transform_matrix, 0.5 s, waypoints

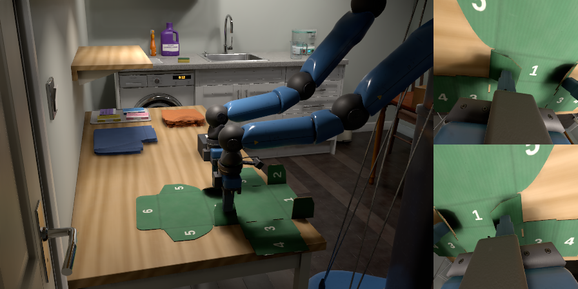R 626 -79 43, 1 12 -99, -1 -99 -12, 0. L 629 87 43, 1 -13 -99, -1 -99 13, 0. Base. Camera 880 1118 626, -19 -92 -34, -98 20 1
right matrix: 1.000 -0.013 0.013 0.626 -0.014 -0.992 0.122 -0.079 0.012 -0.122 -0.992 0.043; gripper: 0.000
left matrix: 1.000 -0.014 0.006 0.629 -0.013 -0.992 -0.127 0.087 0.007 0.127 -0.992 0.043; gripper: 0.000
base: 0.000 0.000 0.000

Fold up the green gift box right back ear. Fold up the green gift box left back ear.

right matrix: 0.999 -0.010 0.031 0.627 -0.014 -0.993 0.121 -0.075 0.030 -0.122 -0.992 0.031
left matrix: 1.000 -0.017 0.025 0.630 -0.014 -0.993 -0.121 0.082 0.027 0.120 -0.992 0.031
